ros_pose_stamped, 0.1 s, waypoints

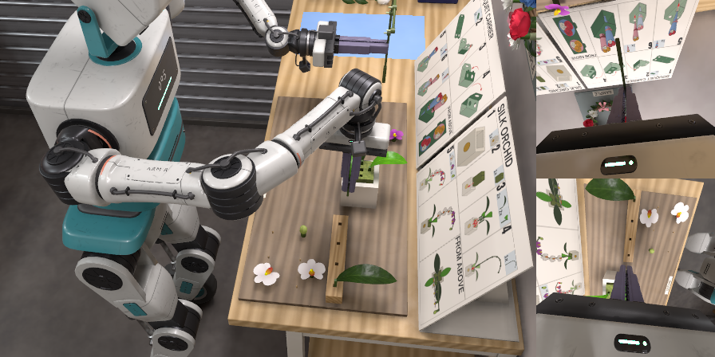R 528 -51 161, -3 0 -100, -100 4 3, 3. L 580 351 214, 100 1 0, -1 100 -1, 4. Base. Camera 549 -896 1149, -15 64 -75, 99 16 -6
right_pose: {position: {x: 0.5285, y: -0.0508, z: 0.1606}, orientation: {x: 0.692, y: -0.722, z: -0.010, w: 0.014}}
right_gripper: {position: 0.0031}
left_pose: {position: {x: 0.5801, y: 0.3513, z: 0.2144}, orientation: {x: -0.006, y: 0.708, z: -0.002, w: 0.706}}
left_gripper: {position: 0.0043}
base: {forward: 0.0000, left: 0.0000, turn_left: 0.000}

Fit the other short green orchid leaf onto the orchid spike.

right_pose: {position: {x: 0.5347, y: -0.0136, z: 0.1781}, orientation: {x: 0.896, y: -0.445, z: -0.009, w: 0.006}}
right_gripper: {position: 0.0000}
left_pose: {position: {x: 0.5801, y: 0.3515, z: 0.2146}, orientation: {x: -0.006, y: 0.708, z: -0.002, w: 0.706}}
left_gripper: {position: 0.0000}
base: {forward: 0.0000, left: 0.0001, turn_left: 0.000}
